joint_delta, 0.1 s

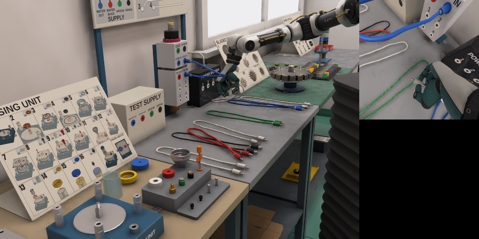R joints -8 73 102 73 -66 41, 386 -480 83, -28 37 -88, 84 -35 -41, 1, tips 18 35 105, 18 58 107, 7 45 63, -10 42 56, -22 42 51. Torso joints 335. Base. Camera 905 1006 548, -18 -92 -34, -98 20 -4

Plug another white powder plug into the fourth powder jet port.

R498501499497502515499t502521486i504480486m500500500r500499500l501500500 B500500500
